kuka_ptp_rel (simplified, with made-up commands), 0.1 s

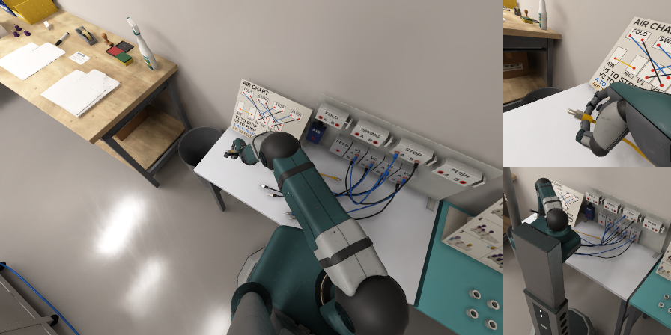R joints -55 84 72 -20 38, 420 564 905, -18 39 -90, 91 42 0, 2, tips 17 35 106, 21 58 107, 7 45 63. Torso joints 915. Base. Camera -6 205 1846, 38 22 -90, 50 -86 0

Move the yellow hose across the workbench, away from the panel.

PTP_REL {A1 -1.02, A2 2.50, A3 -4.16, A4 1.76, A5 -0.21}
GRIP(0.0)
